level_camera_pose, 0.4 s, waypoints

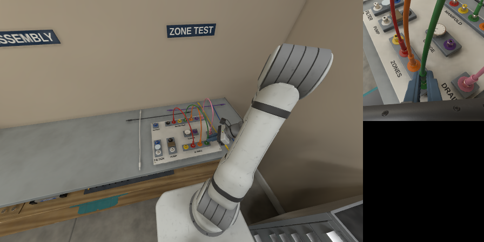R 167 603 434, -68 70 20, 27 -1 96, 10. Base. Head -13 46. Camera 675, 0 72 70, 100 0 0
R542651358432570520527499596010 B500500500 E500500

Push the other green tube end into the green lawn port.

R542656359432571520527499596000
